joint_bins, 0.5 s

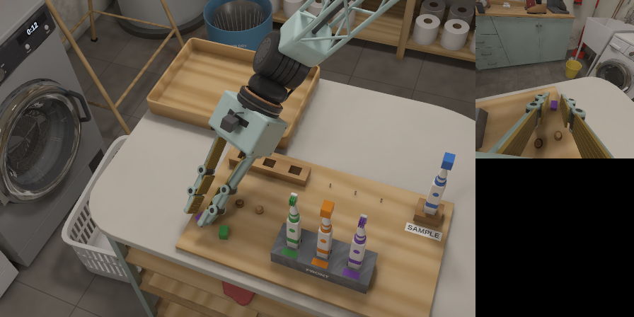R joints -1 54 89 74 42 55, 997 234 938, 29 64 -71, 91 -41 0, 31. Torso joints 159. Camera 629 723 1839, 30 -55 -78, -91 -40 -8

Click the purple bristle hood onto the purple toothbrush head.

128 130 128 130 128 125 45 128
